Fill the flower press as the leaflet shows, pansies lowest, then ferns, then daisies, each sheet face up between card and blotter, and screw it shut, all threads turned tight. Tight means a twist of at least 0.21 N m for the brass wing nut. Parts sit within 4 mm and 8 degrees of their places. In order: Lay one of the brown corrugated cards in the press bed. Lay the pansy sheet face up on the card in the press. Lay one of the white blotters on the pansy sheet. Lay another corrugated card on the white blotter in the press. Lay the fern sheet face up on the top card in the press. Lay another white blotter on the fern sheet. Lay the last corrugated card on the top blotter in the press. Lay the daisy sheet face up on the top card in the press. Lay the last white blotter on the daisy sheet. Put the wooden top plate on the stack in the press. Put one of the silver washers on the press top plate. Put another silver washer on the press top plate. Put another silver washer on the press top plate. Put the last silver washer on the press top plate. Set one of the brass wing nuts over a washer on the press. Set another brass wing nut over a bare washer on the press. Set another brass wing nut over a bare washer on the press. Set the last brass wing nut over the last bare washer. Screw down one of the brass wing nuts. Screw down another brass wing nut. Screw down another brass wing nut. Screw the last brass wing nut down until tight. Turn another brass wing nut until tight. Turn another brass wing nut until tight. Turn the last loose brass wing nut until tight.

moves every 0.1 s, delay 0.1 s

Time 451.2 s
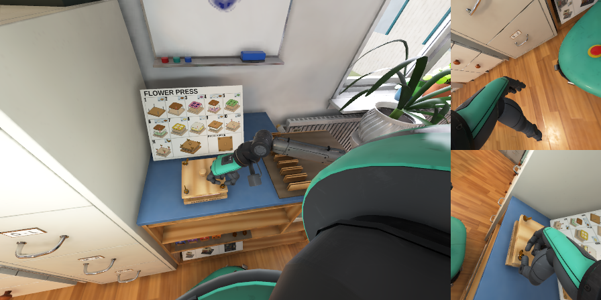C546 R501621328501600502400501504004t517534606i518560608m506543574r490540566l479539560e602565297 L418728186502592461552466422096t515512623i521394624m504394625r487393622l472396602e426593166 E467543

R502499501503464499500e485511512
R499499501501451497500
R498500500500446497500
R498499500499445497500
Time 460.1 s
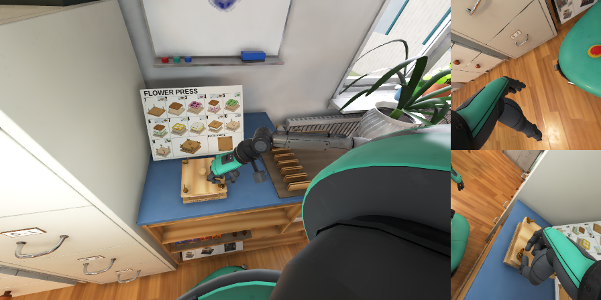C546 R500621329500600502400500494004t518533606i518560608m506544574r490540566l479539559e603554304 L418728186502592461552466422096t515512623i521394624m504394625r487393622l472396602e426593166 E467543

R498500500498450500500
R498499499499446500500
R499499499499446500500
R499499499499446499500
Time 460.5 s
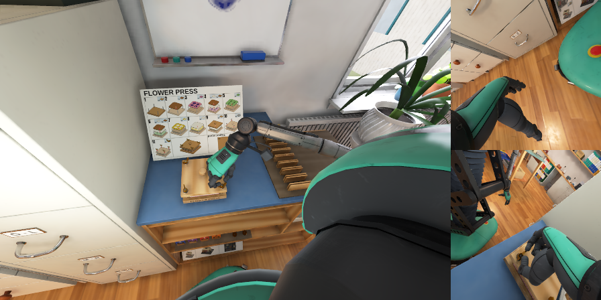C546 R500620329499600500426500432004t518533606i518560608m506544574r490540566l479539559e591568308 L418728186502592461552466422096t515512623i521394624m504394625r487393622l472396602e426593166 E467543

R500500499499446499500
R500500500500447499500e458503522
R500500500500462499500e472495518
R500499501500482499500
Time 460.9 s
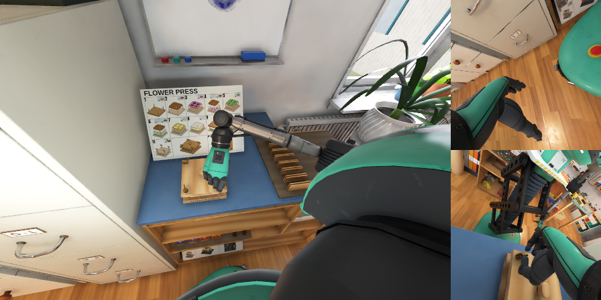C546 R500620328499600500491500400004t518533606i518560608m506544574r490540566l479539559e574574316 L418728186502592461552466422096t515512623i521394624m504394625r487393622l472396602e426593166 E467543

hold
hold
hold
hold
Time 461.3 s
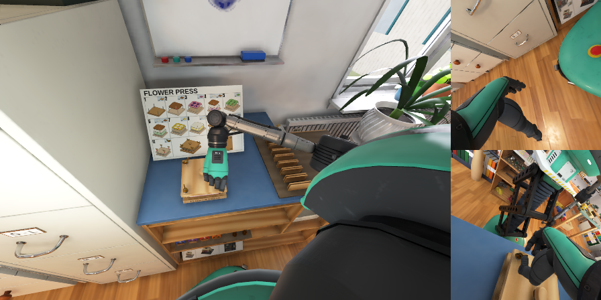C546 R500620329500600499499499400004t518533606i518560608m506544574r490540566l479539559e571573318 L418728186502592461552466422096t515512623i521394624m504394625r487393622l472396602e426593166 E467543

R501507500
R501513500
R501514500
R500510500501501500500
R500506500501507500500
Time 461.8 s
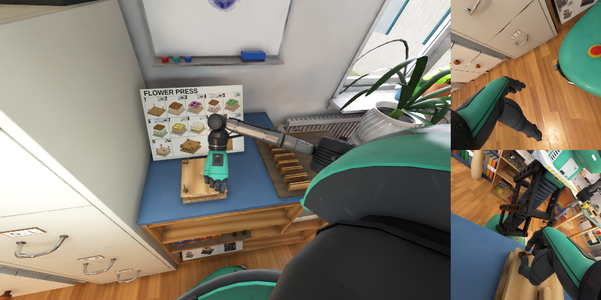C546 R500624329500600500499500400004t518533606i518560608m506544574r490540566l479539559e571574318 L418728186502592461552466422096t515512623i521394624m504394625r487393622l472396602e426593166 E467543

R500502500500515500500
R501500500500519500500
R501499500500520500500
R500499500500520500500
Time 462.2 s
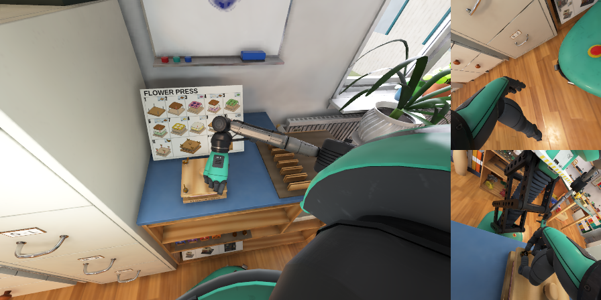C546 R500626329500600500482500402004t518533606i518560608m506544574r490540566l479539559e574574316 L418728186502592461552466422096t515512623i521394624m504394625r487393622l472396602e426593166 E467543

R500500501500521500500
R500500500501520501500
R500500500501520501500
R500499500500520500500
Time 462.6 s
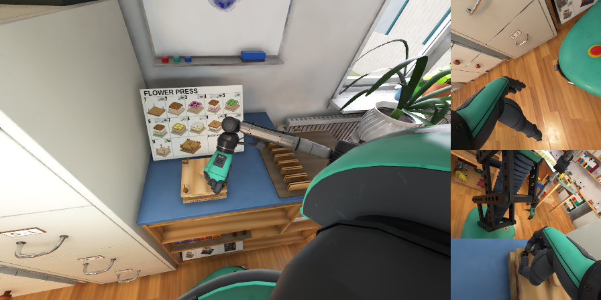C546 R500626329500600500455500411004t518533606i518560608m506544574r490540566l479539559e581572313 L418728186502592461552466422096t515512623i521394624m504394625r487393622l472396602e426593166 E467543

R500500500500520500500
R501500500500520500500t500501500
R500500500500521501500
R500500500500521501500t503501499
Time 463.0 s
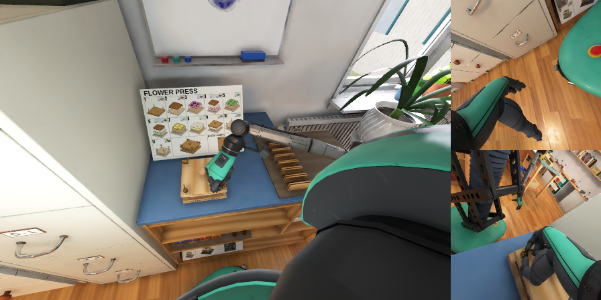C546 R500626329500600500432500427005t515533607i518561608m506544574r490540566l479539559e587570311 L418728186502592462552466422096t515512623i521394624m504394625r487393622l472396602e426593166 E467543

R500500500501520500500
R499500500500515500500t505502499i499499499
R499500500500510500500t506502499
R499500501500508500500
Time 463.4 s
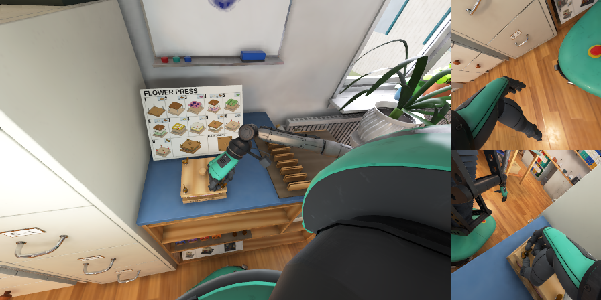C546 R500626329500600500415500447006t514532607i518561608m506544574r490540566l479539559e593566308 L418728186502592462552466422096t515512623i521394624m504394625r487393622l472396602e426593166 E467543

R500500501500507500500t507503499
R500500501500507500500t508503499e505491500
R500500501500507500500
R500500501501507500500t508503499
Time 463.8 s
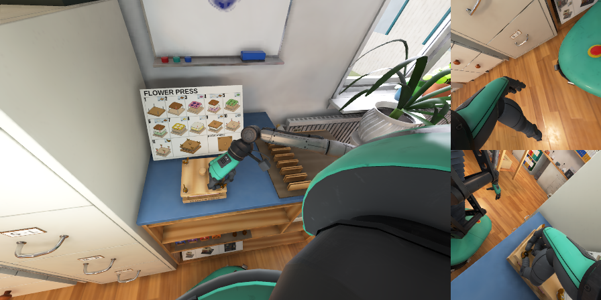C546 R500626329500600500410500456006t515532606i518561608m506544574r490540566l479539559e595564307 L418728186502592461552466422096t515512623i521394624m504394625r487393622l472396602e426593166 E467543

R500499500501507500500t508504499
R500499500500508500500
R500499500500508501500i500498499
R500500500500508501500t508504498
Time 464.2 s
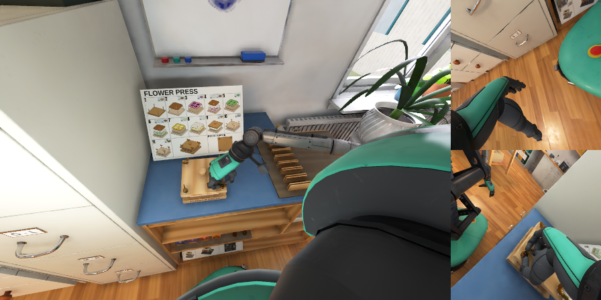C546 R500626329500600500406500465005t516532607i518561608m506544574r490540566l479539559e597561307 L418728186502592462552466422096t515512623i521394624m504394625r487393622l472396602e426593166 E467543

R500500500500507500500
R500500500500507500500
R500499500500507500500t508505498
R500499500500508500500
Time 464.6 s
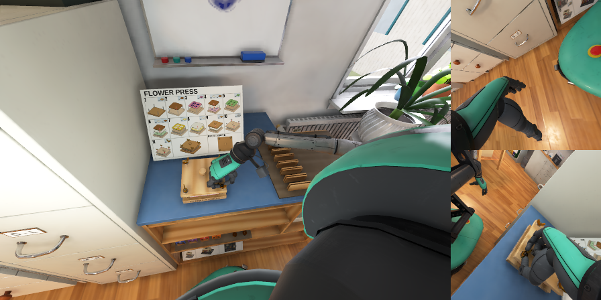C546 R500626329500600500404500474005t517532606i518561608m506544574r490540566l479539559e598559306 L418728186502592461552466422096t515512623i521394624m504394625r487393622l472396602e426593166 E467543

R500499500500508500500t508505498
R500499500500507500500
R500499500500508500500
R500499500500513500500
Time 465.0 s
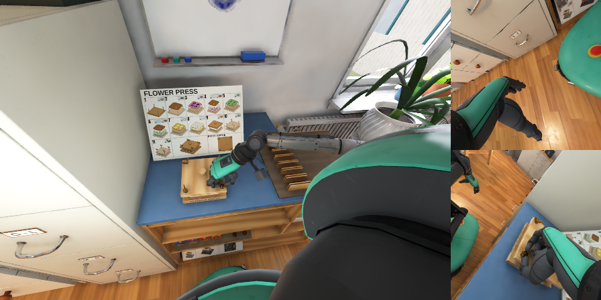C546 R500626329500600500401500483005t517532607i518561608m506544574r490540566l479539559e599558306 L418728186502592461552466422096t515512623i521394624m504394625r487393622l472396602e426593166 E467543

R500499499501518500500t508506498
R500499500501521500500
R500500500500521500500t508506497
R501500500500521501500
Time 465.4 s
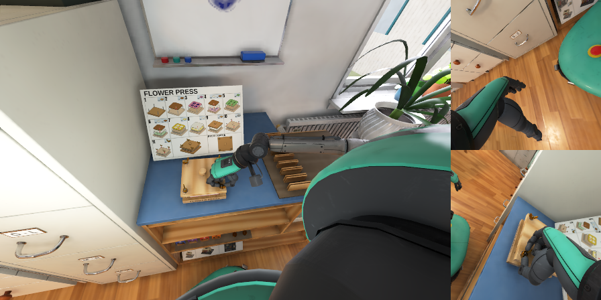C546 R500626329500600500400500505005t518533607i518561608m506544574r490540566l479539559e601554305 L418728186502592461552466422096t515512623i521394624m504394625r487393622l472396602e426593166 E467543

R501499500500521501500
R500499500500522500500t507506497
R500499501500521500500i499497499
R500499501500516500500
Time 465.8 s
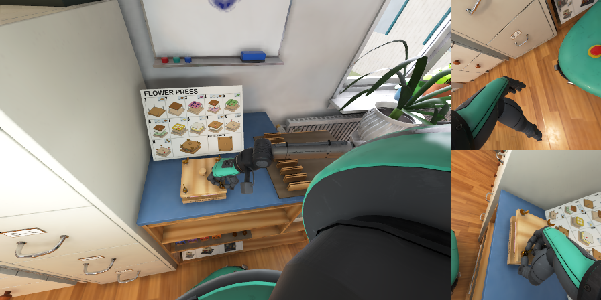C546 R501626329500600500405500532005t518532607i518561608m506544574r490540566l479539559e603552304 L418728186502592461552466422096t515512623i521394624m504394625r487393622l472396602e427593166 E467543

R500499501500511500500i499496499
R500499501500509500500
R500499501500508500500
R500500500500498500500t506506497
